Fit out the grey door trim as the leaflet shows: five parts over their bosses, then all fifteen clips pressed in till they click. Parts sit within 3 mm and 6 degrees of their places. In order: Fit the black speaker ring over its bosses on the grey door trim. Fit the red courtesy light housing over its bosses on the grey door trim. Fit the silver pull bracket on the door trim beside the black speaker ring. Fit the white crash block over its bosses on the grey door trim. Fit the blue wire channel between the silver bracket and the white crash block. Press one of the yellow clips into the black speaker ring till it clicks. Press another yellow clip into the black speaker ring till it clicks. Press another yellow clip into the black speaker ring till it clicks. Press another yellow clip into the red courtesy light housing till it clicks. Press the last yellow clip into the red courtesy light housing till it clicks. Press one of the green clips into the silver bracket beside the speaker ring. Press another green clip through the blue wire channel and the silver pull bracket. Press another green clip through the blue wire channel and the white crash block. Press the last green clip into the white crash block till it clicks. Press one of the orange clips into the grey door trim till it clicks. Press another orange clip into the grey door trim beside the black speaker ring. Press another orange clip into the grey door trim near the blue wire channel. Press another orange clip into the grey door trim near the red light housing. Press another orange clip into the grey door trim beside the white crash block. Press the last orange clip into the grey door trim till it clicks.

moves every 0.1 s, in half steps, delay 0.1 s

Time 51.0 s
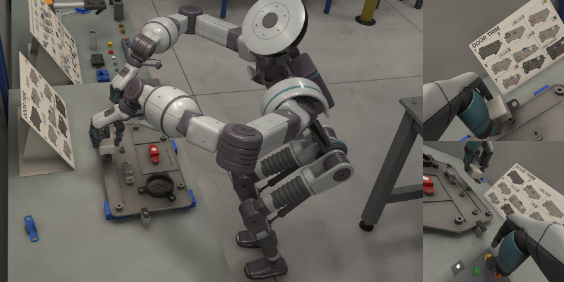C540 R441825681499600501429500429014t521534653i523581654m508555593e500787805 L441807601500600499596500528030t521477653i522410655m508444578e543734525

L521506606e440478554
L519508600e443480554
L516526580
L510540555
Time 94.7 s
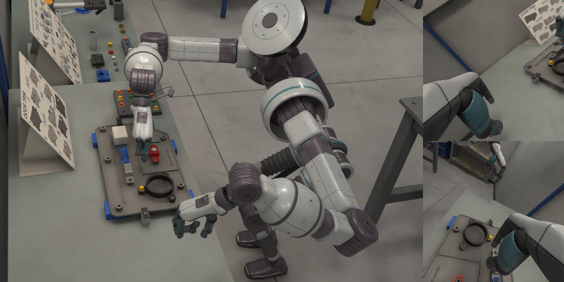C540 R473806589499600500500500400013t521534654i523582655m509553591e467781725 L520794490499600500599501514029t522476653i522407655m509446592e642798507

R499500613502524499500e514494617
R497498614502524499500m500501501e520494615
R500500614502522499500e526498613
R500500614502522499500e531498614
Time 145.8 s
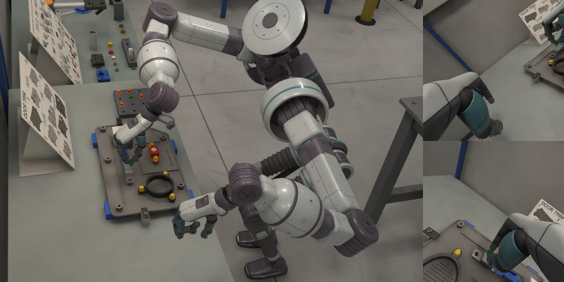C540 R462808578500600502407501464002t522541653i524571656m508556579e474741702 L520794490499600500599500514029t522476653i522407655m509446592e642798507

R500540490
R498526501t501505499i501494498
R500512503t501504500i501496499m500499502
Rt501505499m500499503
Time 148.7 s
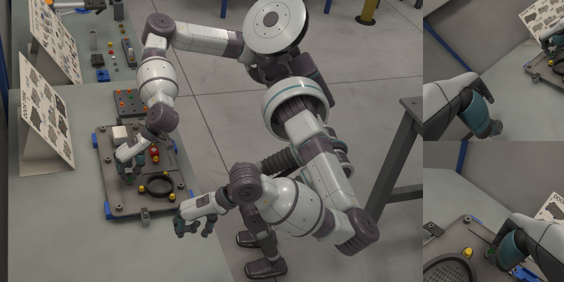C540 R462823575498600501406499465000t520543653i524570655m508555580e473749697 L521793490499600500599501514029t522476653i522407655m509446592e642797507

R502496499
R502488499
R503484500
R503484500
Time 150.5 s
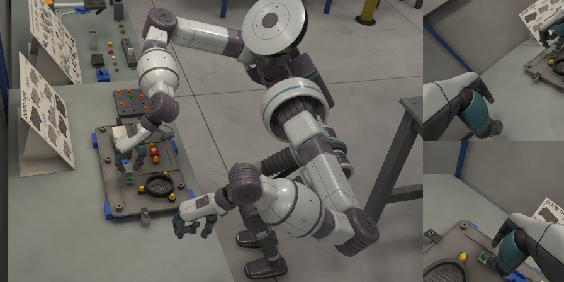C540 R462811576499600501406499465015t521534653i523582655m509555586e474743699 L520794490499600500599501514029t522476653i522407655m509446592e642797507

R504480606499494498500m500499505e492482608
R504492614499494498500m500500502
R505498615502494499500m500500502
R507502614e502502618
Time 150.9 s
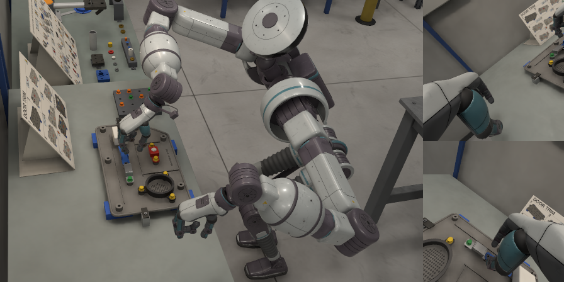C540 R463806595498600500408498462013t522535653i523582655m509554592e473739719 L520794490499600500599501514029t522476653i522407655m509446592e642797507

R509502613502496499500e509500617
R507502614500494497500e516502620
R508500616500494497500e522506621
R506500617502496499500e528508619
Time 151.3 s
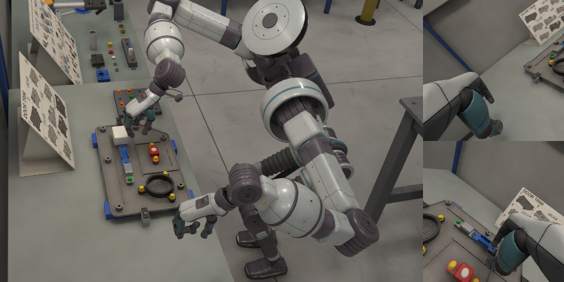C540 R465806621499600500409499458014t522535653i523582655m509554593e476740750 L520794490499600501599501514029t522476653i522407655m509446592e642797507

R507500614502496499500e533512620
R506500612502494499500e542512621
R505500615502494499500e550516622
R505502615502496499500e556520620
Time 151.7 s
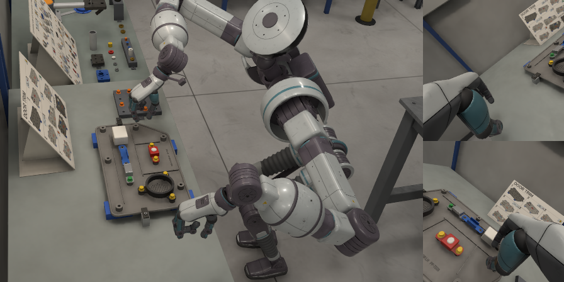C540 R466806641499600500411499455014t522535653i523582655m509554593e481742769 L520794490499600500599501514029t522476653i522407655m509446592e642797507

R507502614500496497500e564524617
R507500614500496497500e572526616
R507498614502494499500e580528612
R506502612e585534609
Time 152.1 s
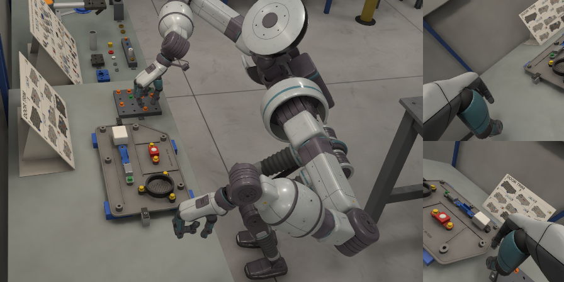C540 R468806665499600500412499452014t522535653i523582655m509554593e494746794 L520794490499600500599501514029t522476653i522407655m509446592e642797507

R506508612502496499500e592536601
R506518610502496499500e595544596
R505532601502494499500e593546583
R505550588e584552570
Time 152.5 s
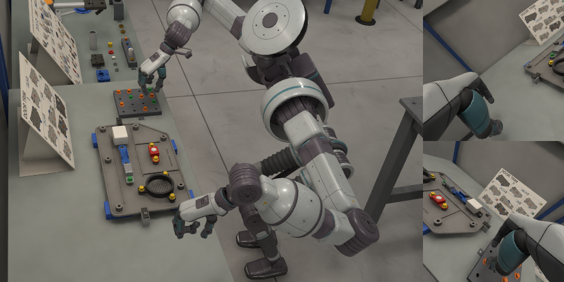C540 R469808691499600500414499449014t522535653i523582655m509554593e518757820 L520794490499600500599501514029t522476653i522407655m509446592e642797507

R504562566500496497500e566546549
R502560543e544530530
R501554519500498500500
R501540504
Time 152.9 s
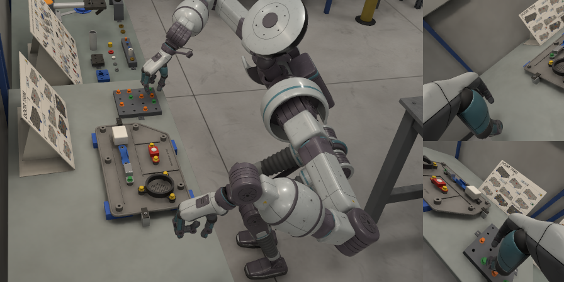C540 R470819703500600500415500447014t522535653i523582655m509554593e528763827 L520794490499600500599501514029t522476653i522407655m509446592e642797507

R500524500
R500512500
R500504500
hold
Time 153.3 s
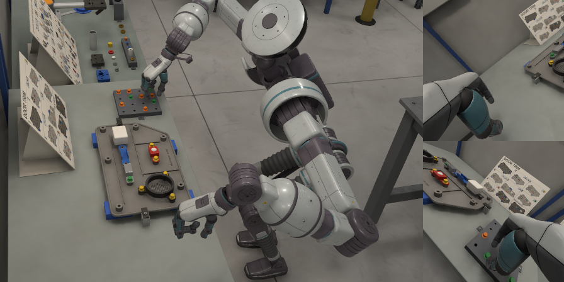C540 R470825703500600500416500446014t522535653i523582655m509554593e528766827 L520794490499600500599501514029t522476653i522407655m509446592e642798507

hold
hold
R500516500t500503500i500496500
R500530500502500499500t500504500i501495500
R500532500i501494500
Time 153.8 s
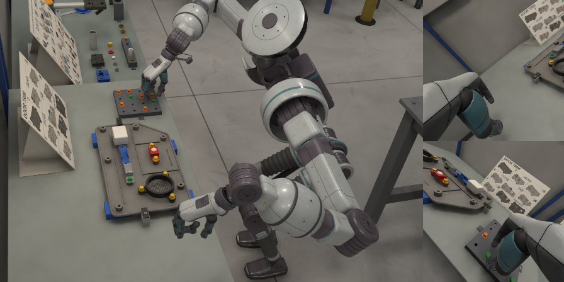C540 R470827703500600500416500446011t522536653i523580655m509554593e528767827 L520794490499600500599501514029t522476653i522407655m509446592e642798507

R500522500t500503500i501494500
R500512500t500503500i500495500
Rt499503500i500495500
Rt500503501i501494500
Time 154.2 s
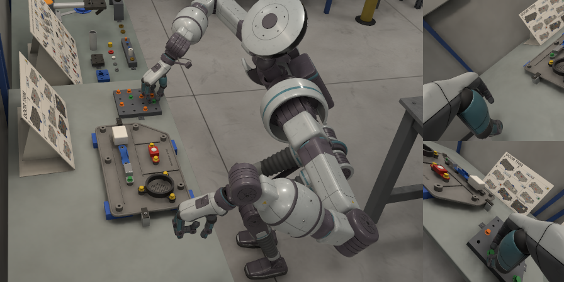C540 R470830703500600501416500446005t522540653i524575655m509554593e527767827 L520794490499600500599501514029t522476653i522407655m509446592e642798507

Rt500504500i501493499
Rt501502499i501495498
Rt501505498i501493497m500500497
Rt501507497i501493497m500499496
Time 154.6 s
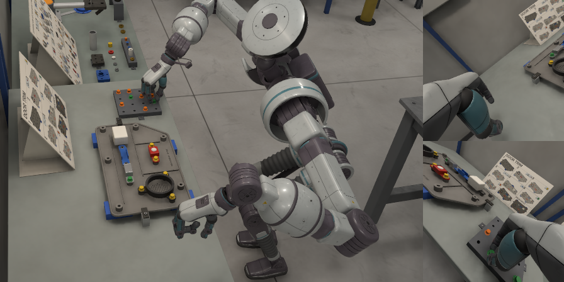C540 R470830703500600500416500446002t521541654i524572656m509554593e527768827 L520794490499600500599501514029t522476653i522407655m509446592e642798507

R501502502i501493498
R501498502m500500496
R500492500m500500496
R500474500t501507499m500500496
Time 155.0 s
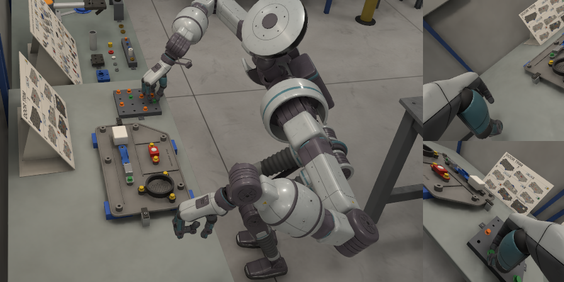C540 R470831703500600501416500446001t521541652i524571655m509554588e528768827 L520794490499600500599501514029t522476653i522407655m509446592e642798507

R500456497m500500496
R500434490500502500500
R497420475m500500496e477458482
R492416452500504500500
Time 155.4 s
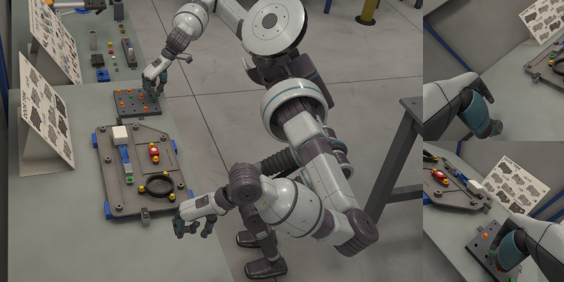C540 R470822703500600500415500447001t521541653i524571655m509554583e527765827 L520794490499600500599501514029t522476653i522407655m509446592e642798507

R488424427500506500500m500501497
R487442405500506500500
R486458393500506500500e404444409
R485478389500506500500e404448397
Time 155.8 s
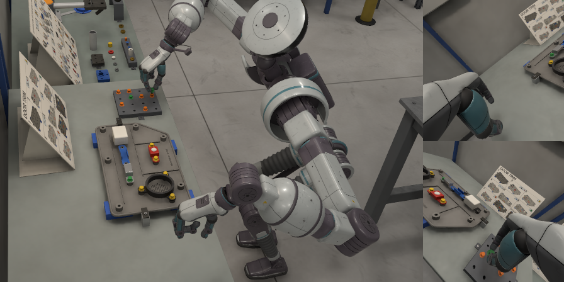C540 R468807689500600500414500450002t521541653i524571655m509555580e514755816 L520794490499600500599500514029t522476653i522407655m509446592e642797507

R487492388501506502500e408460392
R489500387500504500500e415470388
R486502386500506500500e422474384
R486502386498506501500e432474384
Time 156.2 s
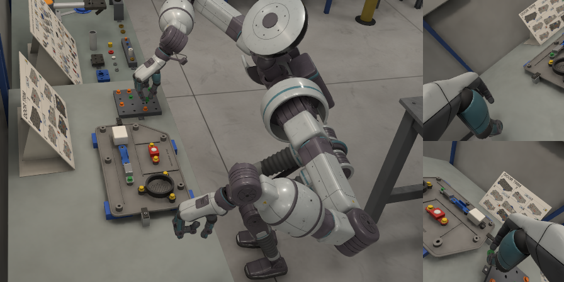C540 R465804663501600501411501454002t521541653i524571655m509555580e491744788 L520794490500600500599500514029t522476653i522407655m509446592e642797507

R486504386500506503500e439478383
R486502386500504503500e447484380
R488502385498504501500e454488380
R486502386498506501500e461490382
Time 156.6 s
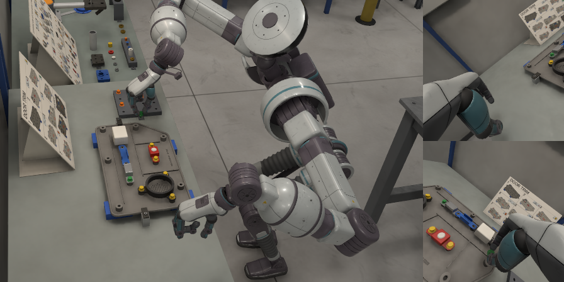C540 R462804643500600501410501457002t521541653i524571655m509555580e482741769 L520794490500600500599500514029t522476653i522407655m509446592e642797507

R487504388498506501500e468492382
R487504388498506501500e474496383
R486504386498506501500e481496383
R485504389e486502386
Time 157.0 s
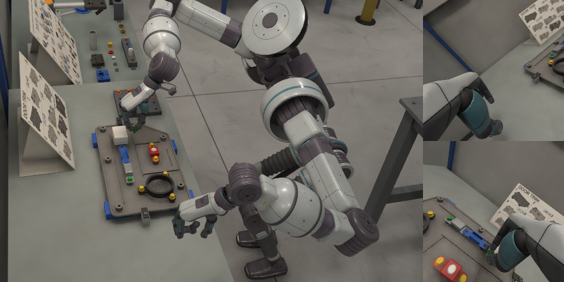C540 R459805619500600501408501461002t521541653i524571655m509555580e475739744 L520794490500600500599500514029t522476653i522407655m509446592e642797507

R487508398500504503500e490508396
R488520417500504503500e493514413
R491534440498504501500e495516436
R495542469
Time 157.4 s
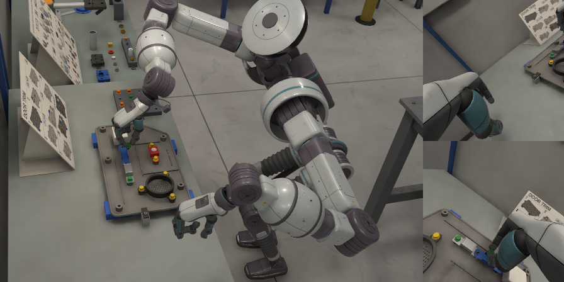C540 R457808596500600502407501464002t521541653i524571655m509555580e472741719 L520794490499600500599500514029t522476653i522407655m509446592e642797507

R497538492
R500526503
R500512503
hold
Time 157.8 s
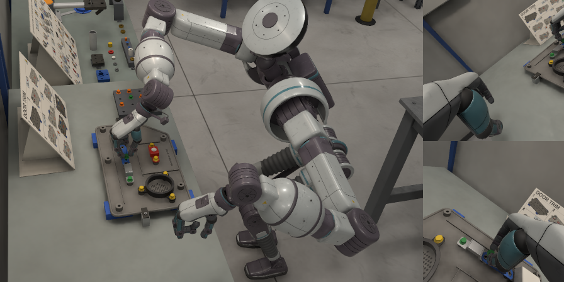C540 R456814594500600501406500465002t521541653i524571655m509555580e471744718 L520794490499600500599501514029t522476653i522407655m509446592e642797507

R500502500
hold
hold
hold
R498506501
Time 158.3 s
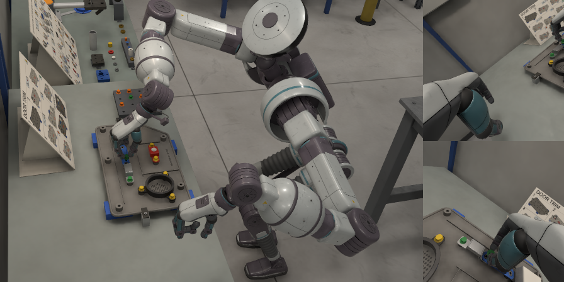C540 R456815594500600501406500465002t521541653i524571655m509555580e471744718 L520794490499600500599501514029t522476653i522407655m509446592e642797507

R498512501
R498514501498500501500
R500514500
R500516500
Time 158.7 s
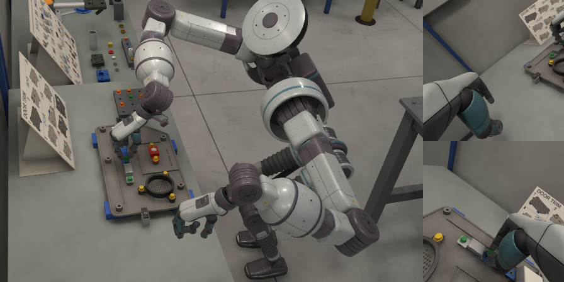C540 R456816594499600501406500465002t521541653i524571655m509555580e471746718 L520794490499600500599501514029t522476653i522407655m509446592e642797507

R500518500
R500518500
R500516500
Rt502508498i501494499m500501499e501496494
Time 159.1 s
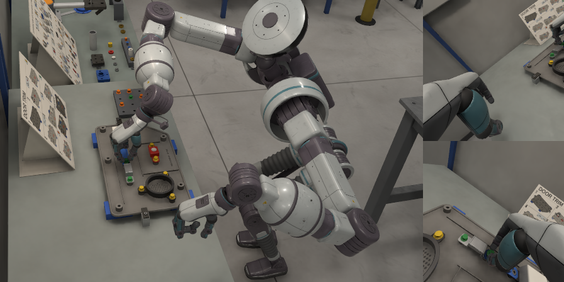C540 R456820594499600500406499465002t521541653i524571655m509555580e470748718 L520794490499600500599501514029t522476653i522407655m509446592e642797507

hold
hold
hold
R500506500t501509497i501490496m500500501
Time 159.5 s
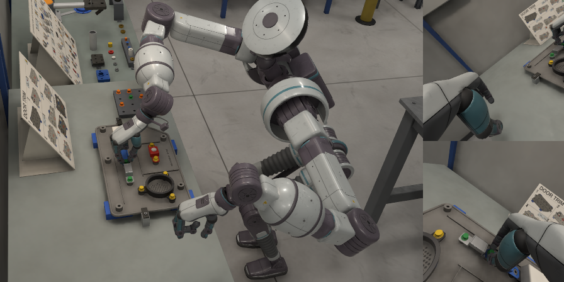C540 R456821594499600500406499465002t522542653i524572656m509556579e470748718 L520794490499600500599501514029t522476653i522407655m509446592e642797507

R500510500t502516495i502483494m500499502
R500520500t503523492i504478491m500499501
R500530500i504478491
R500530500t503523492i504477491m500500499
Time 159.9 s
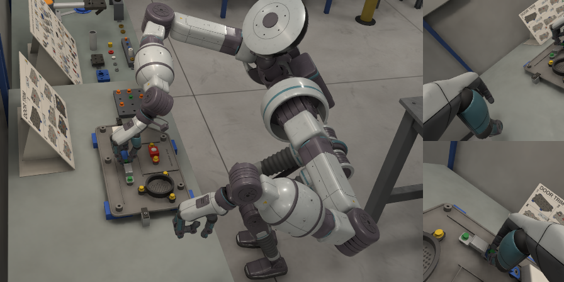C540 R456822594499600500406499465000t522542653i524571655m509555580e470749718 L521793490499600500599501514029t522476653i522407655m509446592e642797507

R500524500t502522492i504476490
R501510502i504477491e502494496
R501496502
R500490500
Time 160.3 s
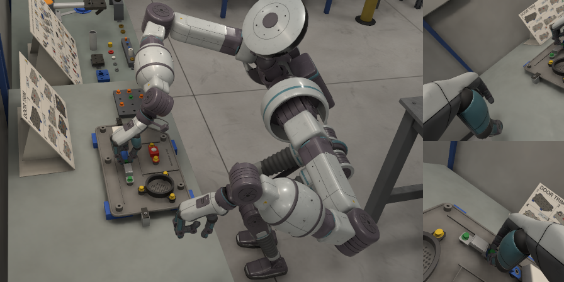C540 R456822594499600500406499465000t521542653i524571655m509555579e470749717 L521794490499600500599501514029t522476653i522407655m509446592e642797507

R500486500
R501486502
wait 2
R501490502t501512497i502488496
R501492502t501500500i500499500
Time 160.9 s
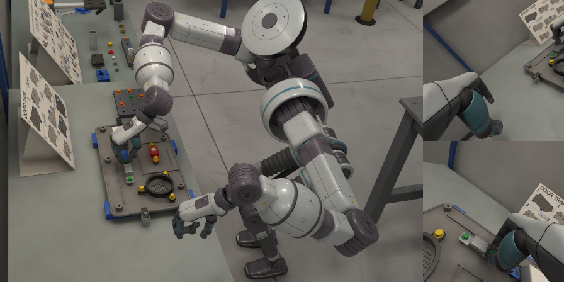C540 R456821594499600500406499465001t521542653i524571655m509555579e471748717 L520794490499600500599501514029t522476653i522407655m509446592e642797507

Rt500499500i500501500
R501492502
R500494500t500499500i500501500
R500492500t500498500i500501500
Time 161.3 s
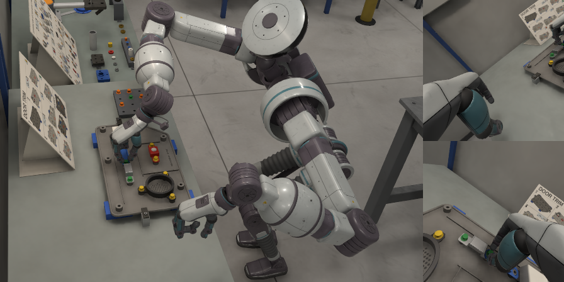C540 R456820594499600500406499465003t522541653i524572655m509555579e471747718 L520794490499600500599501514029t522476653i522407655m509446592e642797507

R500484500t500495500i499505500m500500501
R501472502t500492500i499509499m500500502
R499456506t500494500m500499509e508470507
R497444517t500498500m500499506
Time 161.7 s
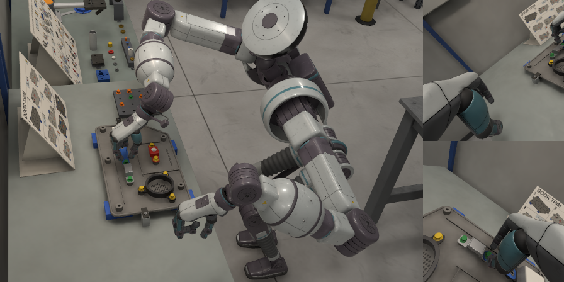C540 R456816594499600500406499465010t522536653i523577655m509555580e471746718 L520794490499600500599501514029t522476653i522407655m509446592e642797507

R493448548500496500500
R492466580502494499500m500499505
R487484604500492500500e509492610
R487494611500492500500e513498619
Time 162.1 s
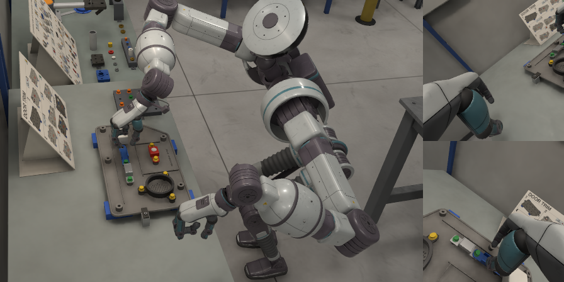C540 R455807603499600500407499463014t522534653i523582654m509554587e472741728 L521794490499600501599501514029t522476653i522407655m509446592e642797507

R489498613502492499500m500501502e518504619
R489500610502492499500m500501502e522512618
R488500608502492499500e528516619
R489502610500492497500e535516618
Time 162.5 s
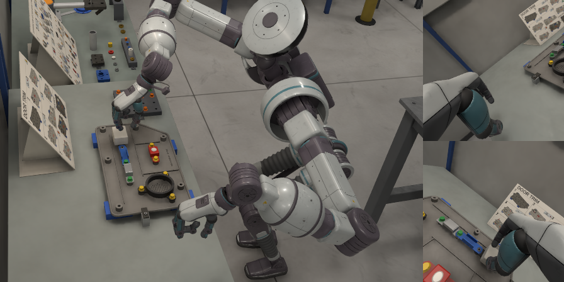C540 R452806629498600500410499457014t522534653i523582654m509554592e477742759 L520794490499600500599501514029t522476653i522407655m509446592e642797507

R489500610500492497500e541514614
R489498610502492499500e547516614
R488500608502492499500e551522609
R488500608500492500500e556526603
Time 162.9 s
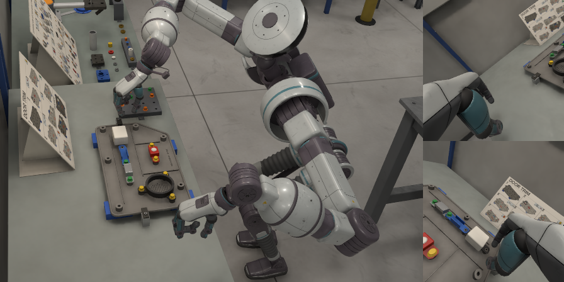C540 R450806651499600500413499451014t522534653i523582654m509554593e487746782 L520794490499600500599501514029t522476653i522407655m509446592e642797507

R486500609500492500500e563524603
R489502610502492499500e565526596
R489500610502492499500e570526592
R489502610500492497500e574526587
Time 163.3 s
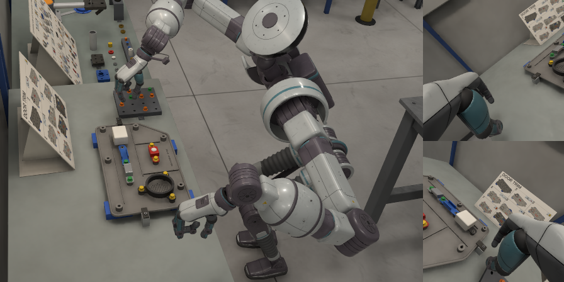C540 R448806671499600500415499447014t522534653i523582654m509554593e497750798 L520794490499600500599501514029t522476653i522407655m509446592e642797507

R488508608500492497500e575530582
R488520605500492500500e574536574
R489538597500492500500e568536562 Le497504500
R492550583502494499500
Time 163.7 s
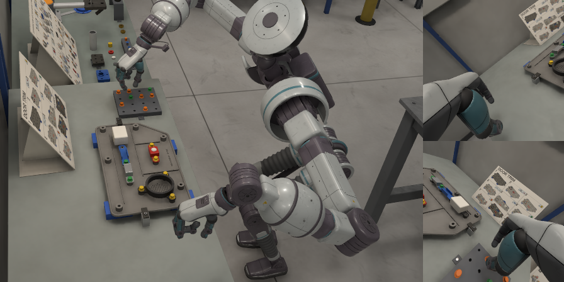C540 R446809696499600500419499441014t522534653i523582654m509554593e516758818 L520794490499600500599501514029t522476653i522407655m509446592e642797507

R492558560502494499500
R496558538
R499552518500496500500
R499540506
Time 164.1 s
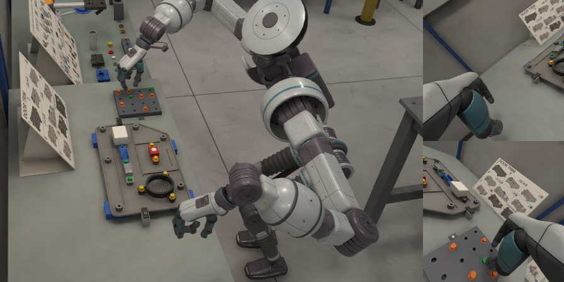C540 R445819707499600500421500438014t522534653i523582654m509554593e521764823 L520794490499600500599501514029t522476653i522407655m509446592e642798507

R500524500500500500500
R500512497
hold
R500500500
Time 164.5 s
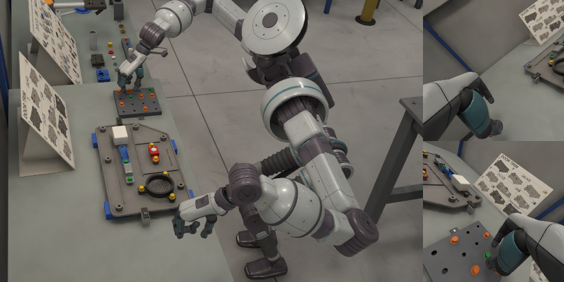C540 R445825707500600500422500438014t522534653i523582654m509554593e522766823 L520794490499600500599501514029t522476653i522407655m509446592e642798507

hold
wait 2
R500516500t500503500i500498500
R500530500t500504500i500497500
R500532500t500504500i500497500e497500500
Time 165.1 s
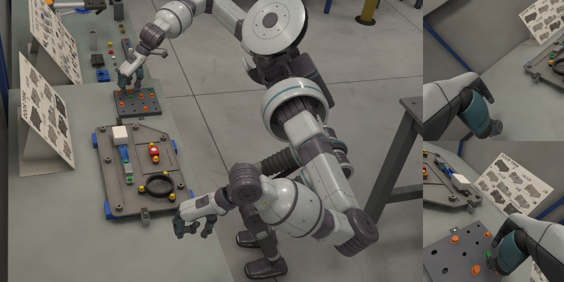C540 R445828707500600500422500438011t522536653i523580655m509554593e522767823 L520794490499600500599501514029t522476653i522407655m509446592e642797507

R500522500t500504500i501496500e498498497
Rt500503500
Rt499503500i500497500
R500502500t500503500i500497500
